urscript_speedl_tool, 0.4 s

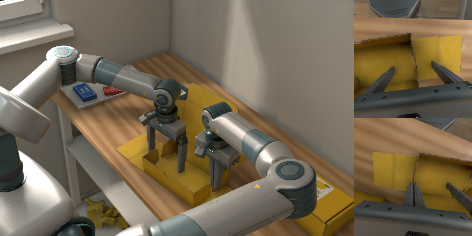R 148 987 1027, 6 100 6, -72 0 70, 2. L -6 1019 1171, 1 100 0, -71 0 70, 128. Base. Camera 1034, 2 59 81, 100 -3 0

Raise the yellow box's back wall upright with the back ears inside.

speedl(in_tool([0.012, 0.001, 0.014, 0.01, -0.28, -0.01]), a=5) # right
rq_move(255) # right
speedl(in_tool([0.002, 0.001, -0.003, 0.01, 0.01, 0.00]), a=5) # left
rq_move(50) # left
set_base([0.000, 0.000, 0.000])
